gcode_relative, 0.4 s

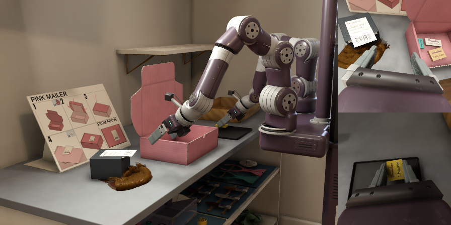R 463 -281 840, 74 7 -67, 10 -99 0, 43. L 404 404 930, 74 -19 -64, -25 -97 0, 94. Base. Camera -325 1664 1303, 48 -86 -19, -87 -49 0

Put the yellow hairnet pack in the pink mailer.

T1 G91 G1 X1.7 Y62.5 Z30.3 A-0.2 B0.7 C22.4 S31.8
